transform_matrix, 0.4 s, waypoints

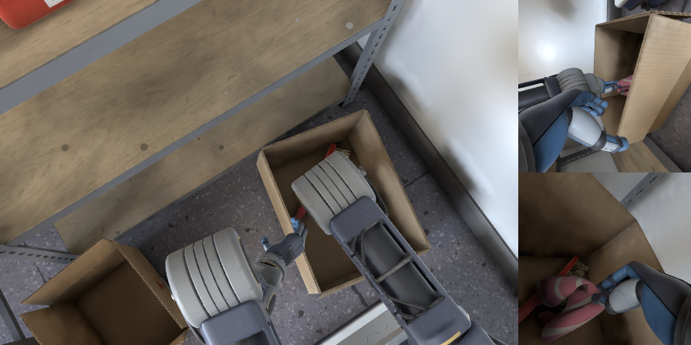R 603 -262 159, 0 0 -100, 42 -91 0, 0, tips 13 31 103, 18 40 105, 3 37 105, -10 39 102. L 569 -47 304, 58 -11 -81, 18 98 0, 60, tips 13 -3 105, 17 -76 105, 4 -75 105, -10 -76 102. Camera 513 48 1413, 18 -11 -98, -54 -84 0
right matrix: 0.907 0.421 -0.002 0.603 0.421 -0.907 0.001 -0.262 -0.001 -0.001 -1.000 0.159; gripper: 0.000; thumb: 0.013 0.031 0.103; index: 0.018 0.040 0.105; middle: 0.003 0.037 0.105; ring: -0.010 0.039 0.102
left matrix: -0.796 0.182 0.578 0.569 0.148 0.983 -0.106 -0.047 -0.588 0.002 -0.809 0.304; gripper: 0.060; thumb: 0.013 -0.003 0.105; index: 0.017 -0.076 0.105; middle: 0.004 -0.075 0.105; ring: -0.010 -0.076 0.102

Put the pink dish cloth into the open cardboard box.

right matrix: 0.907 0.421 -0.001 0.603 0.421 -0.907 0.001 -0.261 0.000 -0.001 -1.000 0.160; gripper: 0.025; thumb: 0.013 0.021 0.105; index: 0.017 0.059 0.105; middle: 0.003 0.058 0.105; ring: -0.011 0.056 0.103
left matrix: -0.796 0.182 0.577 0.569 0.148 0.983 -0.106 -0.047 -0.587 0.001 -0.810 0.304; ring: -0.010 -0.077 0.102
